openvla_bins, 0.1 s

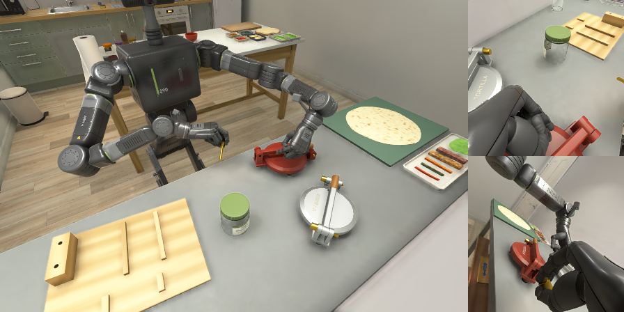R -48 -51 838, 57 58 59, 82 -46 -34, 8, tips 16 34 124, 24 52 125, 6 62 125, -10 43 56, -22 42 51. L 171 -17 814, -52 41 75, 18 -81 56, 0, tips 21 -44 80, 17 -48 124, 6 -44 74, -10 -40 66, -22 -38 60. Base. Camera 1593, -1 -73 -68

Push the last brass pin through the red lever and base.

142 119 139 119 120 127 0 128 128 128 128 128 128 128 128 128 128 128 128 128 128 128 128 128 128 128 128 128 0 128 128 128 128 128 128 128 128 128 128 128 128 128 128 128 128 128 128
